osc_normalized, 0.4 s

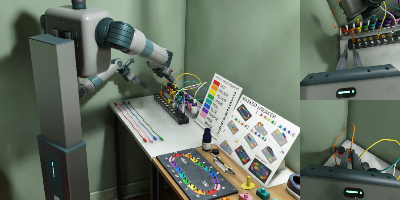R 850 74 955, 74 0 -67, 1 -100 1, 12. L 693 181 935, 68 -30 -67, -46 -89 -7, 21. Base. Camera -1036 -1377 1813, 69 61 -39, 66 -75 -1

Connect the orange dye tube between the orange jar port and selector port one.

[0.006, -0.014, -0.075, 0.021, -0.002, 0.000, 0.99, 0.000, 0.000, 0.000, 0.000, 0.000, 0.000, 0.66, 0.000, 0.000, 0.000]
